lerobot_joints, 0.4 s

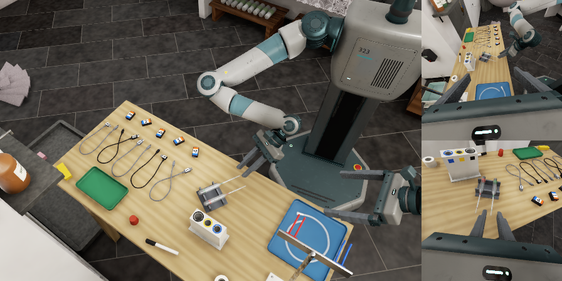R joints 57 49 -86 136 -160 115 117, 524 -326 61, 54 -46 -71, -65 -76 0, 30. L joints 66 22 -40 91 98 -87 143, 631 -16 311, -9 -79 -61, -99 13 -1, 128. Torso joints 667. Camera 1141 -159 1133, -53 -26 -81, -41 91 -2
{"right_j1.pos": 56.9, "right_j2.pos": 48.9, "right_j3.pos": -85.9, "right_j4.pos": 135.7, "right_j5.pos": -159.5, "right_j6.pos": 115.2, "right_j7.pos": 117.0, "right_grip.pos": 23, "left_j1.pos": 65.6, "left_j2.pos": 22.0, "left_j3.pos": -39.9, "left_j4.pos": 91.4, "left_j5.pos": 97.9, "left_j6.pos": -86.5, "left_j7.pos": 143.3, "left_grip.pos": 100, "t1.pos": 667.5}

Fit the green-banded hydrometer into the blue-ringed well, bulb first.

{"right_j1.pos": 57.6, "right_j2.pos": 49.0, "right_j3.pos": -87.7, "right_j4.pos": 134.6, "right_j5.pos": -159.7, "right_j6.pos": 113.7, "right_j7.pos": 117.9, "right_grip.pos": 21, "left_j1.pos": 65.6, "left_j2.pos": 22.0, "left_j3.pos": -40.0, "left_j4.pos": 91.4, "left_j5.pos": 97.9, "left_j6.pos": -86.6, "left_j7.pos": 143.3, "left_grip.pos": 100, "t1.pos": 667.3}
